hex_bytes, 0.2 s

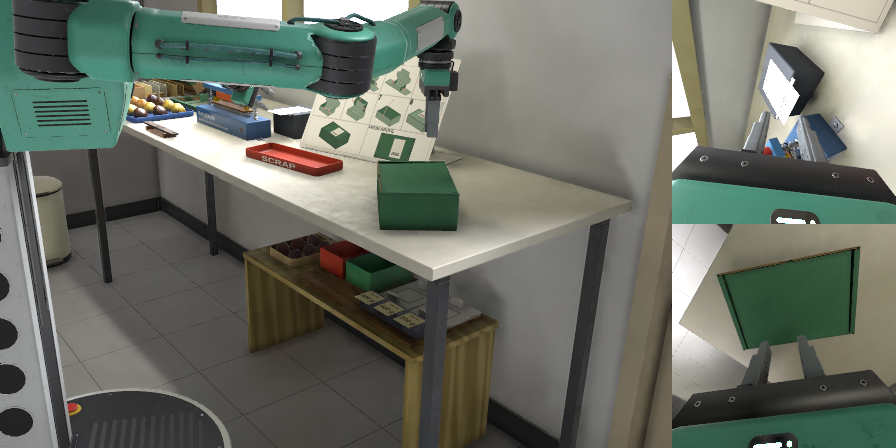R 191 302 1355, 0 100 0, 2 0 100, 35. L -199 360 1986, 45 53 72, -31 85 -43, 36. Base. Camera 483, 0 35 94, 100 0 0

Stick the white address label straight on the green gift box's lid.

800800800800800800ADD8178B188499E7E6859AC5800800800
